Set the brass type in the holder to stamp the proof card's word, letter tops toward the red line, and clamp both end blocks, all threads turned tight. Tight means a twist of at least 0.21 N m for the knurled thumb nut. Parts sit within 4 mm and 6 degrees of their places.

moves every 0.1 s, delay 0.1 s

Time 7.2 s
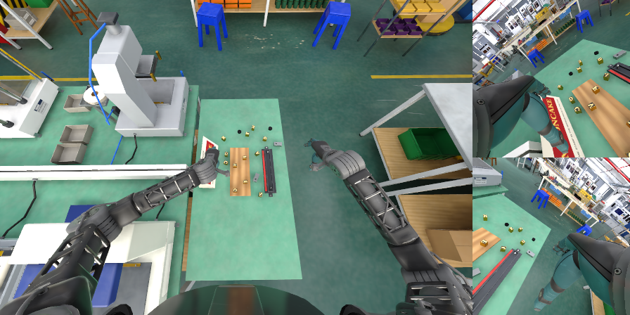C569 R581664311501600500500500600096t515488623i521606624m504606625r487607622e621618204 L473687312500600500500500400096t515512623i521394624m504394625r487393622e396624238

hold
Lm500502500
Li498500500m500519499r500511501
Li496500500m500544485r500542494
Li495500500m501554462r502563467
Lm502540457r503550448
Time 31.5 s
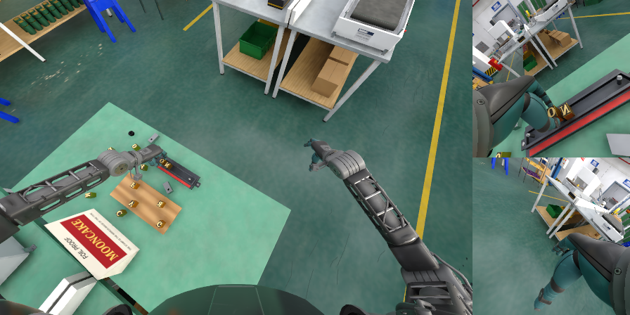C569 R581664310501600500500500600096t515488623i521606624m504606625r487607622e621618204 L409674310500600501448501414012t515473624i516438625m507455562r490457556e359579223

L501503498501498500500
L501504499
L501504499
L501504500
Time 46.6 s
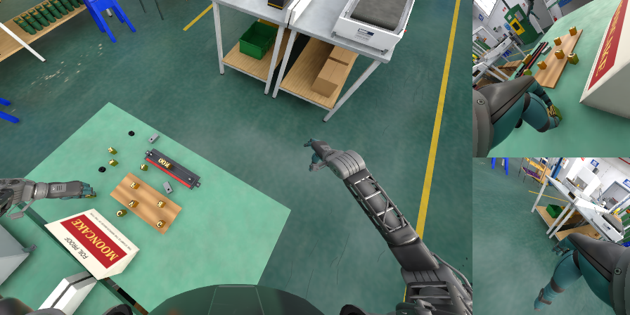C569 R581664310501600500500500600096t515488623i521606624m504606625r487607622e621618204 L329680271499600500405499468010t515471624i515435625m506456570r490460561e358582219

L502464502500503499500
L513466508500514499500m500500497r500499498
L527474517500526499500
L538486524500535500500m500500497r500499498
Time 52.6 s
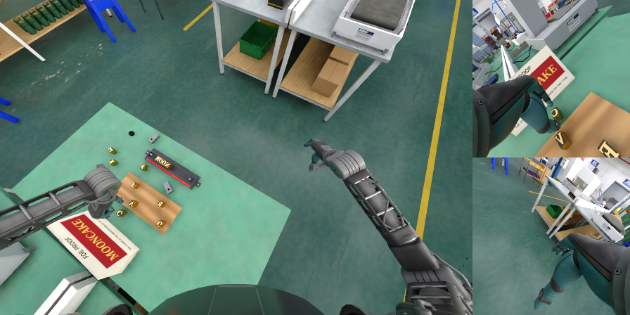C569 R581664310501600500500500600096t515488623i521606624m504606625r487607622e621618204 L371668255500600501575500566019t515478625i515429625m507457574r490460566e355570210

L494513488
L498511496
L500507500500500501500
L500503501
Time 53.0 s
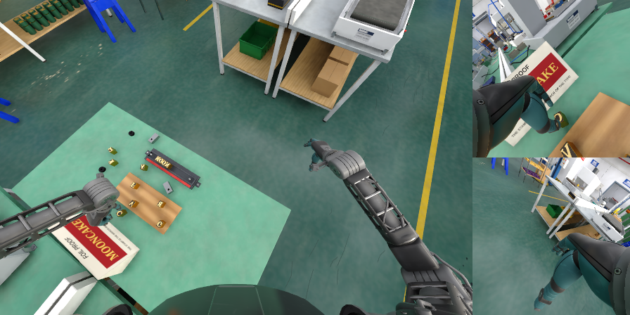C569 R581664310501600500500500600096t515488623i521606624m504606625r487607622e621618204 L368673250500600500576500565019t515478625i515429625m507457574r490460566e355569206

hold
hold
L501505500
L501511500
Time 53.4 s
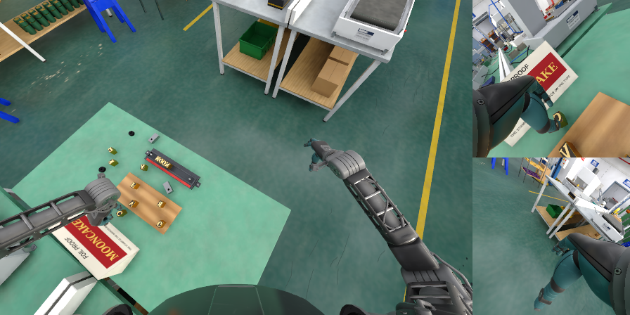C569 R581664310501600500500500600096t515488623i521606624m504606625r487607622e621618204 L368674251499600500576501564019t515478625i515429625m507457574r490460566e355570207

L501515500499500500500
L501515500
L501513500
L500509499
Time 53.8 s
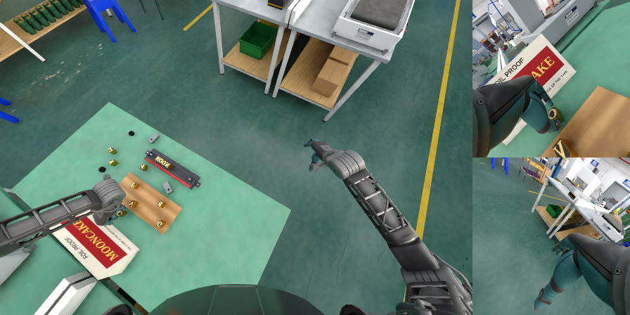C569 R581664311501600500500500600096t515488623i521606624m504606625r487607622e621618204 L369680251499600499576501564019t515478625i515429625m507457574r490460566e355572211

hold
L500501500
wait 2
Lt500494500i500504501
hold
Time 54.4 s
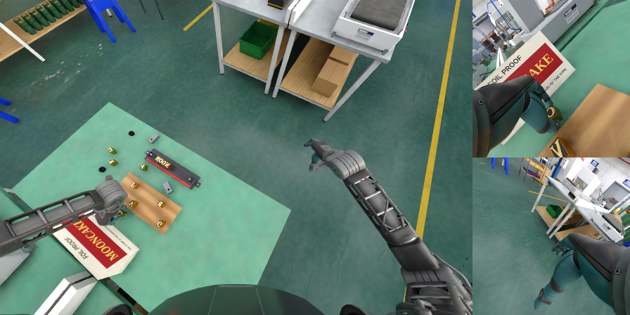C569 R581664311501600500500500600096t515488623i521606624m504606625r487607622e621618204 L369682251499600499576501564019t515478625i515429625m507457574r490460566e356573212

Lt500494500i500505500
Lt500499500i500507500
Li500507500
Lt501495498i501505498
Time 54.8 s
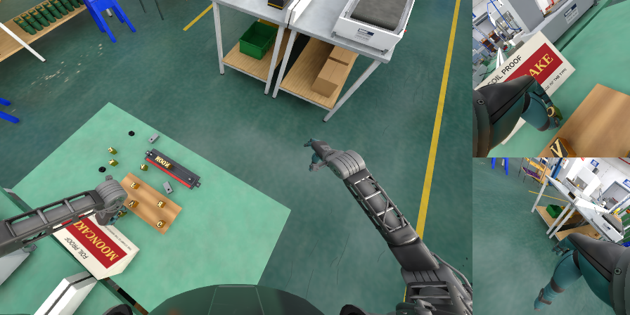C569 R581664310501600500500500600096t515488623i521606624m504606625r487607622e621618204 L369682251499600499576501564012t515472625i515434626m507457574r490460566e356573212

Lt501486496i501509496m500500498r500500498
Lt502480494i502514494m500500497r500500497
Li502516495m500500497r500500497
Lm500500497r500500497
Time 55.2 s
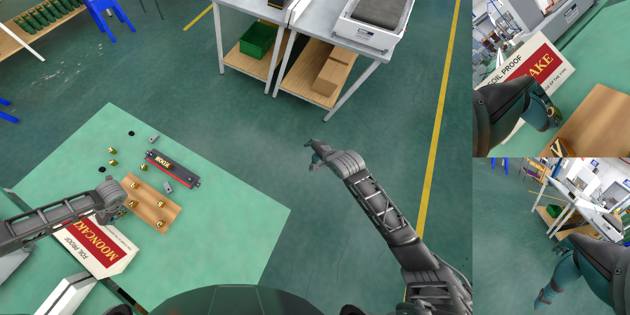C569 R581664310501600500500500600096t515488623i521606624m504606625r487607622e621618204 L369682251499600499576501564010t515471624i515435625m507457572r490460564e356573212

Lm500500497r500500497
Lm500500497r500500497
Lm500500497r500499497
hold
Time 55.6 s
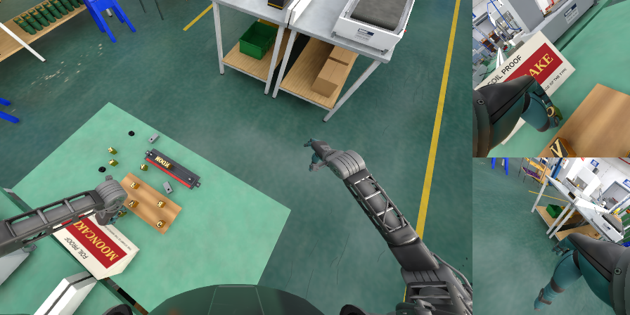C569 R581664310501600500500500600096t515488623i521606624m504606625r487607622e621618204 L369682251499600499576501564010t515471624i515435625m507456568r490460560e356573212

Lt501483495i503517495m500500497r500499497
L500498500
L499492500
L499483500m500499498r500499499
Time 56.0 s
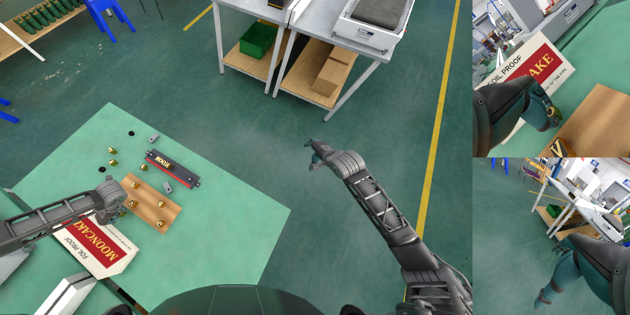C569 R581664310501600500500500600096t515488623i521606624m504606625r487607622e621618204 L369682251499600499576501564010t515471624i515435625m507456565r490458557e356573212

L500472500
L502466503501499499500
L512467513501497499500
L524473525500495500500
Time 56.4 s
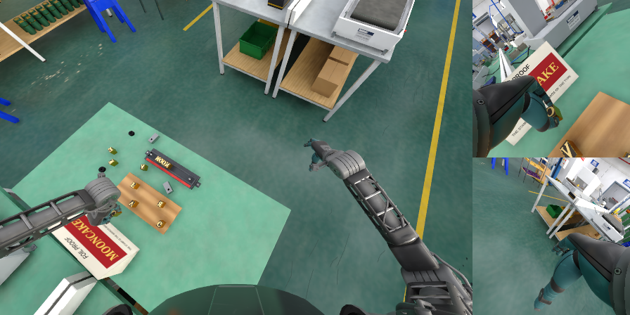C569 R581664310501600500500500600096t515488623i521606624m504606625r487607622e621618204 L369671251500600500576500565010t515471624i516435625m507455563r490457556e355569205

L535485537500494500500e505506543
L540496542500493500500
L541499544500492500500
L542501542499492500500
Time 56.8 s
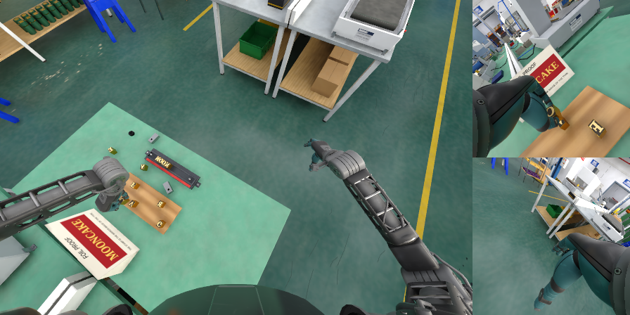C569 R581664310501600500500500600096t515488623i521606624m504606625r487607622e621618204 L382664265500600501570500571010t515471624i516435625m507455563r490457556e357571220

L543501543500492500500
L543501543500492500500
L542500543500492500500
L541500542500493500500
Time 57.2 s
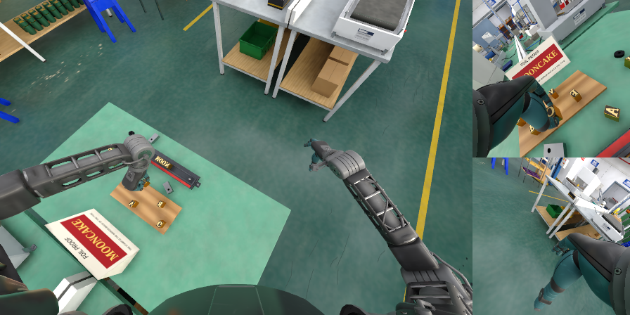C569 R581664310501600500500500600096t515488623i521606624m504606625r487607622e621618204 L400664283499600500561501579010t514471624i516435625m507455563r490457556e367575244

L537503538501493500500
L532508532501494500500
L521515522500496500500e526508522
L512520512
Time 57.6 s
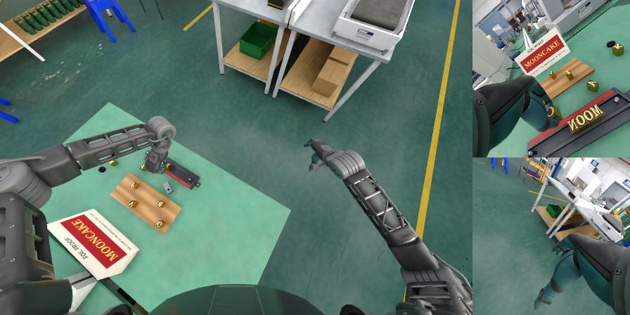C569 R581664311501600500500500600096t515488623i521606624m504606625r487607622e621618204 L416666300499600500553501585010t514471624i516435625m507455563r490457556e382580260

L504518505
L501513500
L499507500
hold
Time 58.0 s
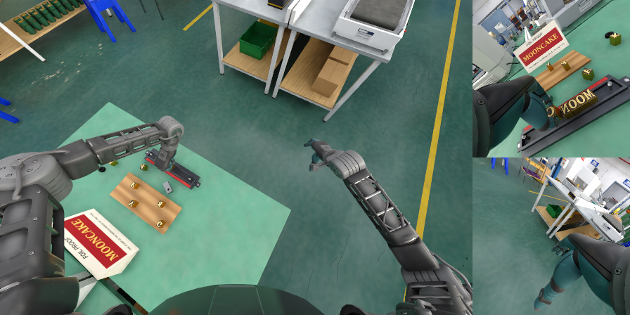C569 R581664310501600500500500600096t515488623i521606624m504606625r487607622e621618204 L420673303499600499551501586010t514471624i516435625m507455563r490457556e387583264

L500500500
Lt503483495r500499500
hold
hold
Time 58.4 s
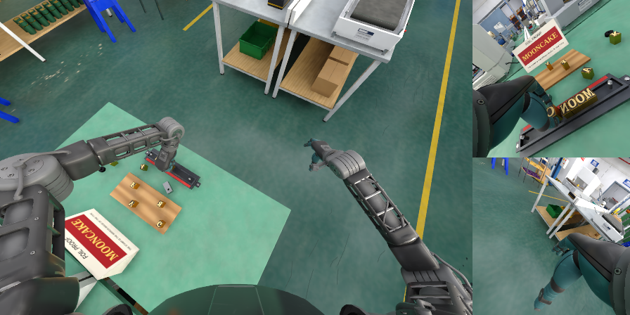C569 R581664310501600500500500600096t515488623i521606624m504606625r487607622e621618204 L419674303499600500552501586010t515471624i516435625m507455563r490457556e388584263

L499500501
L498501501500499499500
L497503502499498499500
L497504502
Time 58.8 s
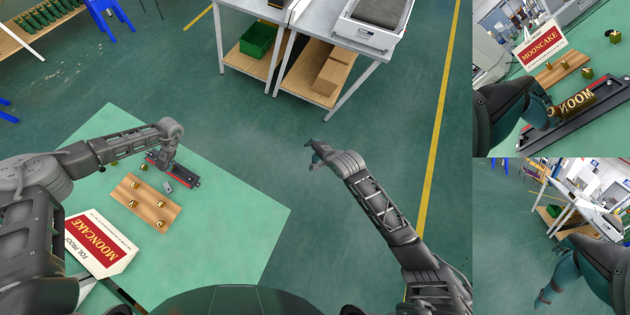C569 R581664310501600500500500600096t515488623i521606624m504606625r487607622e621618204 L419674303500600500551500586010t515471624i516436625m507455563r490457556e387584263

L499504501
L499505500
L499505500
L499505500
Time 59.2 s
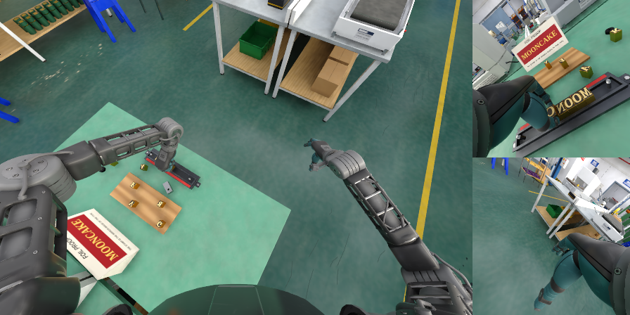C569 R581664310501600500500500600096t515488623i521606624m504606625r487607622e621618204 L418676303500600499550501587010t515471624i516436625m507455563r490457556e388585264

L499504501
L499504500
L500504500
hold
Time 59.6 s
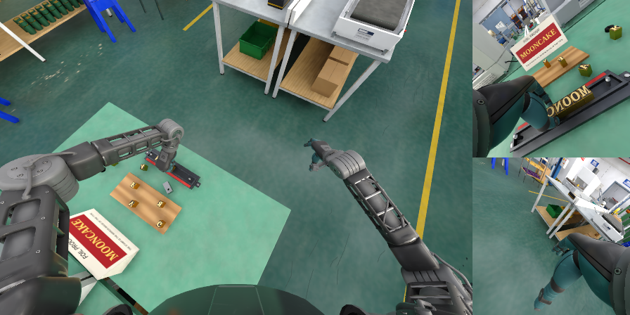C569 R581664310501600500500500600096t515488623i521606624m504606625r487607622e621618204 L418678303500600499550501587010t515471624i516436625m507455563r490457556e389586264

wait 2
Lt501491498i501508498
L499500500t499500500i500501500
Lt500502500i500498500
L500498500t500504500i500496500
L500491500t500510500i500490500m500501503r500501502
L498482500501499500500t501510500i500490500m500500506r500501505
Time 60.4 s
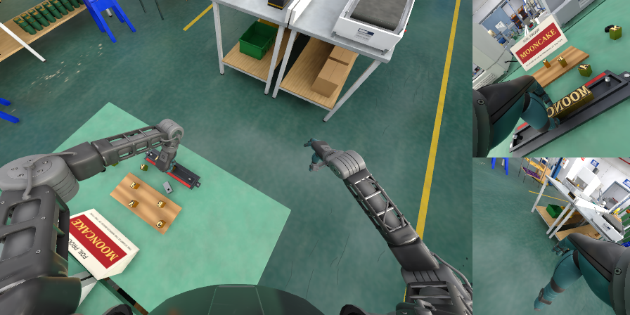C569 R581664310501600500500500600096t515488623i521606624m504606625r487607622e621618204 L418678304500600499550501587014t515474624i515433626m507455563r490457556e389586264

L488477501501495500500t500507500i500494500m500501507r500501505
L475478501500490500500t500502500m499500506r500501505
L459486502500485500500m499500505r500501505
L448495502500481500500r500502504
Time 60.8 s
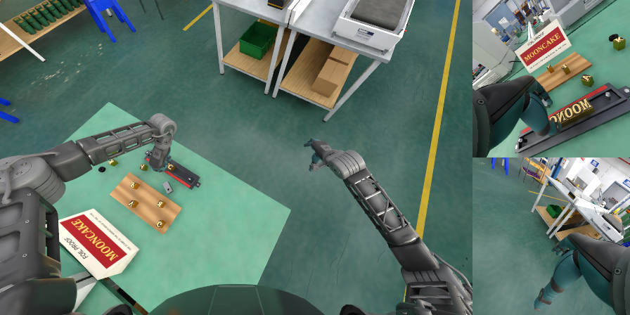C569 R581664311501600500500500600096t515488623i521606624m504606625r487607622e621618204 L413669304500600500544500590028t515483624i515424626m507457570r490458561e383582261

L445500501500479500500m500500502r500501503
L449502501500480500500
L458505501500484501500
L469508501500489501500
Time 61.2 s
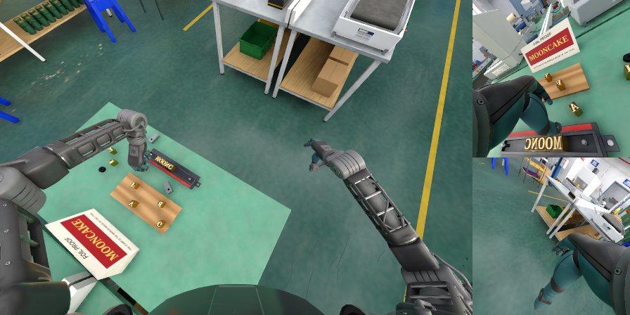C569 R581664310501600500500500600096t515488623i521606624m504606625r487607622e621618204 L391668304500600500516500599027t515483624i515424626m506456574r490460566e376581254

L484511500500494500500
L495511500500498500500
L500508501
L501504500
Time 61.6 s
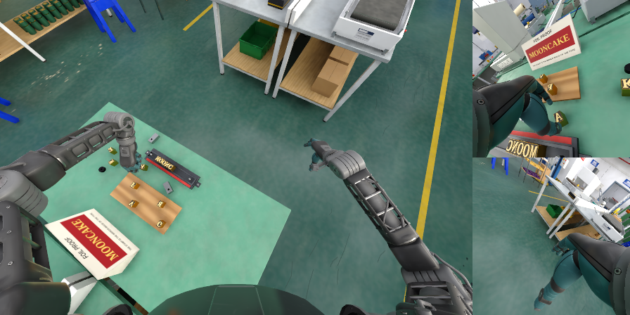C569 R581664310501600500500500600096t515488623i521606624m504606625r487607622e621618204 L382672305500600500505500600027t515483624i515424626m506456574r490460566e377583253

L500501500
hold
hold
hold
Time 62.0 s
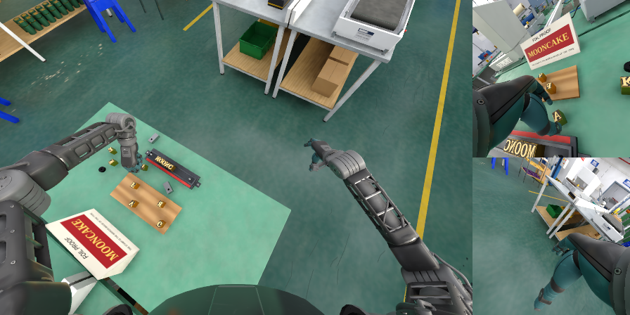C569 R581664311501600500500500600096t515488623i521606624m504606625r487607622e621618204 L383673305500600500505500600027t515483624i515424626m506456574r490460566e377583254

L501505499t500495500i500505500
L501510499500499500500
L501514499t500495500i500506500
L501515499t500496500i500506500
L500513499t500496500i500506500
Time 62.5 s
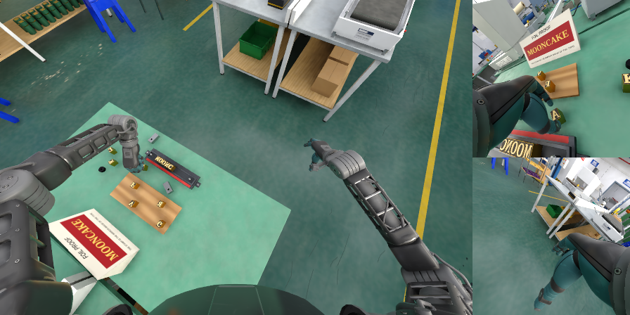C569 R581664310501600500500500600096t515488623i521606624m504606625r487607622e621618204 L383677304500600500504500600020t515478624i516429626m506456574r490460566e378585254

L500508500t500496500i500506500
L500504500t500496500i500506500
Lt500496500i500506500
Lt500499500i500503499
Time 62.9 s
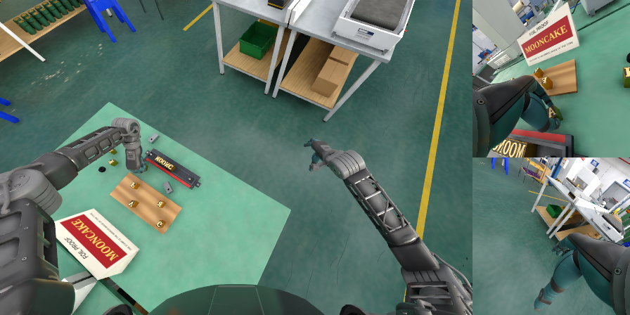C569 R581664310501600500500500600096t515488623i521606624m504606625r487607622e621618204 L383681304500600500504500600013t515474625i516435626m506456574r490460566e380587255

Lt500493498i501509497m500500499r500500499
Lt501486496i502515495m500500497r500500497
L500500501499500500500t502482495i503518494
Li503517494m500500497r500500497
Lt502482495i503517494m500500497r500500497
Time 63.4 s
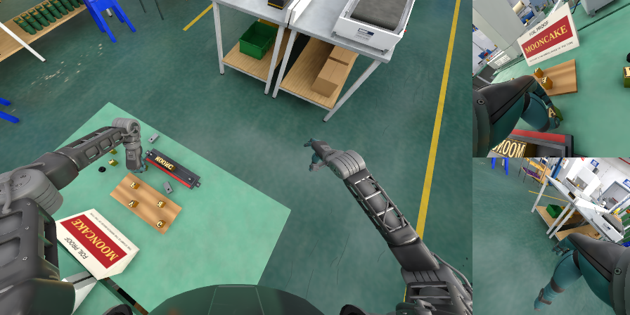C569 R581664310501600500500500600096t515488623i521606624m504606625r487607622e621618204 L383681304500600499504501600011t515473624i516437626m506456571r490460563e380587255

L500498499t501482495m500500497
L500491500m500500497r500500497
L500481500
L500469501501500500500t502482495m500500497r500499497
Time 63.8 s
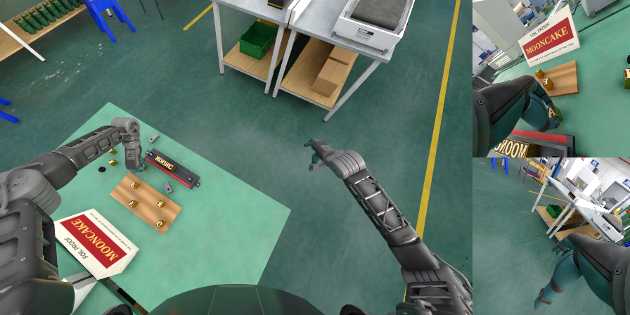C569 R581664310501600500500500600096t515488623i521606624m504606625r487607622e621618204 L383679304500600499504501600011t515473624i516437625m506456567r490459560e380587255

L505461500501502500500e486478492
L524466498500508500500m500500497r500499498e492481497
L545478496500515500500e500487504
L559490494500520500500e508497510
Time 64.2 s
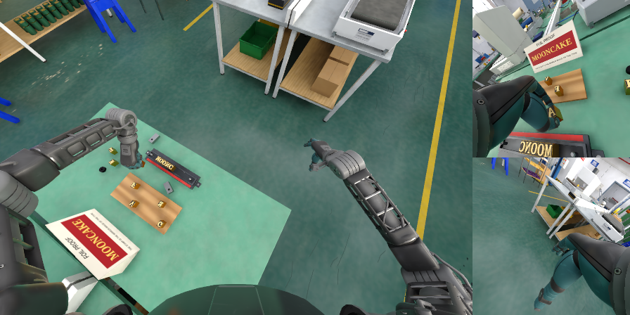C569 R581664310501600500500500600096t515488623i521606624m504606625r487607622e622618204 L390665304499600500512500599011t515473624i516437625m506456564r490458557e375579252

L563496493500522500500t503482495m500499499r500499499e515501516
L561501492499521500500
L554505493499519500500
L537515495499513500500
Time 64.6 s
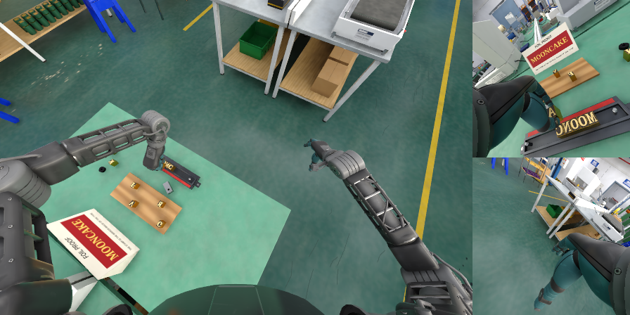C569 R581664311501600500500500600096t515488623i521606624m504606625r487607622e621618204 L415664301499600500543500590011t515473624i516437625m506455563r490457556e380579258

L521523497500507499500
L508521499500503499500
L502515500
L499508501
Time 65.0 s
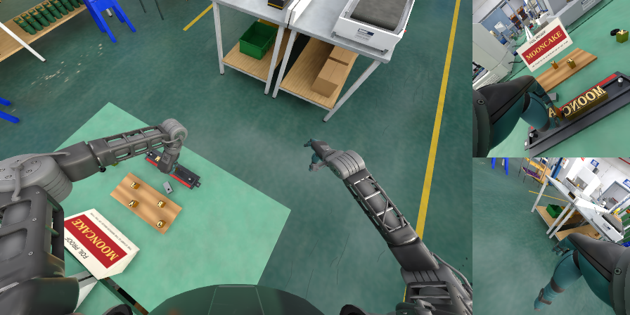C569 R581664310501600500500500600096t515488623i521606624m504606625r487607622e621618204 L424672300499600500551501586011t516473624i516437625m506455563r490457556e387584263

hold
L500500500
L500500500
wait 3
L498501502499499501500
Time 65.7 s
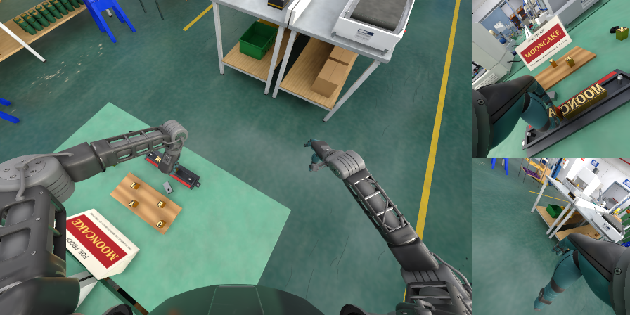C569 R581664310501600500500500600096t515488623i521606624m504606625r487607622e621618204 L424674300499600500551501586011t516473624i516437625m506455563r490457556e388585263

L497502503499498501500
L498503502
L499504501
L499505500
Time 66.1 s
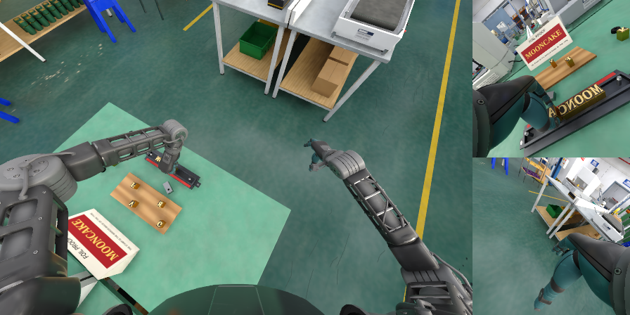C569 R581664310501600500500500600096t515488623i521606624m504606625r487607622e621618204 L423675300499600499550502587011t516473624i516437625m506455563r490457556e388585264

L500505500
L500505500
L499505501
L499504500
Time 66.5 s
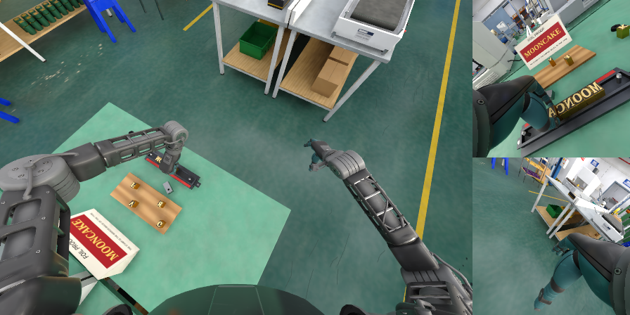C569 R581664310501600500500500600096t515488623i521606624m504606625r487607622e621618204 L423677300499600499550502587011t516473624i516437625m506455563r490457556e389586264

L500503500
L500502500
hold
hold
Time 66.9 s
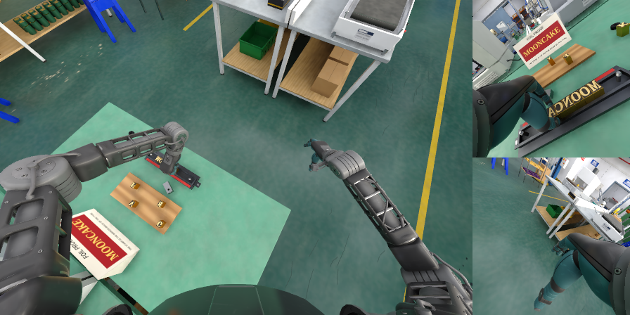C569 R581664310501600500500500600096t515488623i521606624m504606625r487607622e621618204 L422679301499600499550502587011t516473624i516437626m506455563r490457556e390587264

Lt501491498i500509498
L500500500t499500500i500501500
L500499500t500502500i500498500
L500497500t501504500i501496500
L500490500t500510500i500489500m500500502r500501502
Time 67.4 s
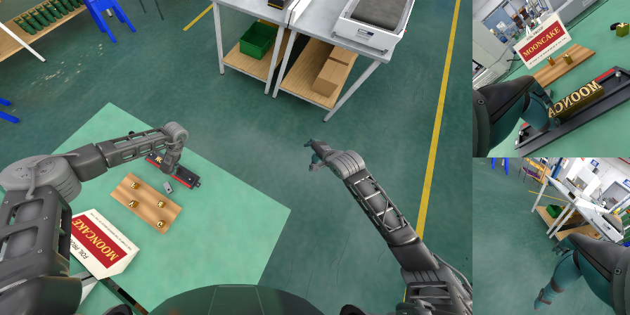C569 R581664310501600500500500600096t515488623i521606624m504606625r487607622e621618204 L422678301499600499550502587014t515474625i516435626m506455563r490457556e389587264

L498482501500498499500t500510500i500488500m500501506r500501505
L490477502501490499500t499505500i499492500m500500506r500501505
L481476503501480500500t500501500m500500506r500501506
L470485504501470500500m500500505r500501505
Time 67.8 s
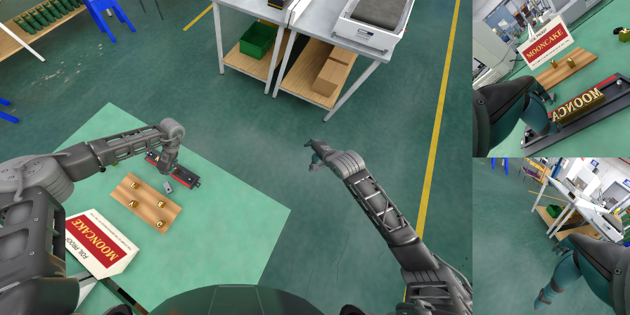C569 R581664311501600500500500600096t515488623i521606624m504606625r487607622e621618204 L421672301500600500545501590029t515484625i516424626m506456568r490458560e386584262

L463495505500462500500m500501504r500501504
L459500504500457500500m500501503
L458500505500456500500
L457500506500456500500e484498483
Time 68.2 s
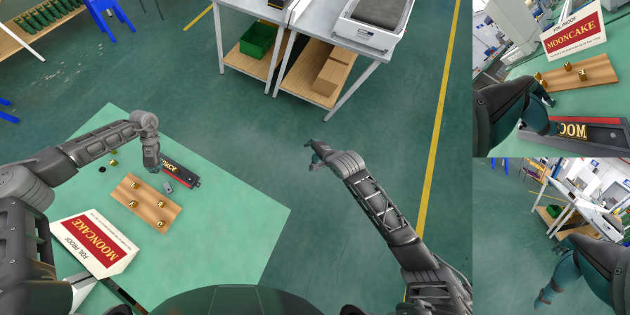C569 R581664310501600500500500600096t515488623i521606624m504606625r487607622e621618204 L407668303500600500493500600028t515483625i515423626m506457574r490460565e378583255

L457500506500456501500e485497483
L457500506500456501500
L458500505501456500500
L458500505501456500500
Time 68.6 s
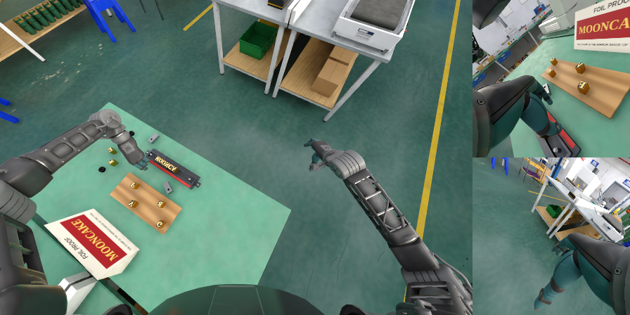C569 R581663310501600500500500600096t515488623i521606624m504606625r487607622e621618204 L388667305499600499433500575028t515483625i515423626m506457574r490460566e372582248

L457500505501455500500
L457500505500456501500
L458500505500456501500
L458500506501456500500
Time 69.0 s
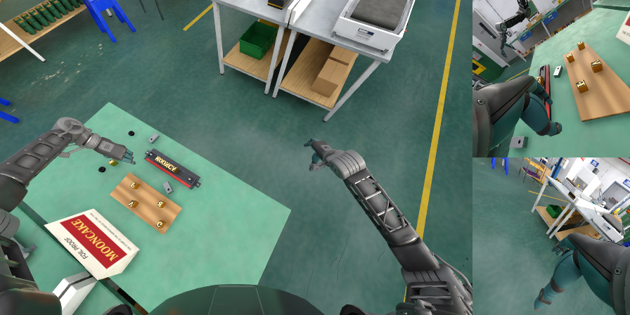C569 R581663310501600500500500600096t515488623i521606624m504606625r487607622e621618204 L370667307499600499402500518028t515483625i515423626m506457574r490460566e366582239

L458500505501456500500
L461500505501459501500
L465501505501463501500
L472506504501470501500
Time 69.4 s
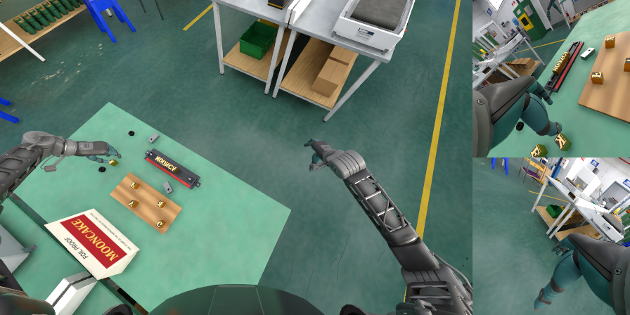C569 R581664310501600500500500600096t515488623i521606624m504606625r487607622e621618204 L352667310500600499411499455028t515483625i515423626m506457574r490460566e362581230

L479511502501477500500
L489514501501487500500
L496513500
L501508501
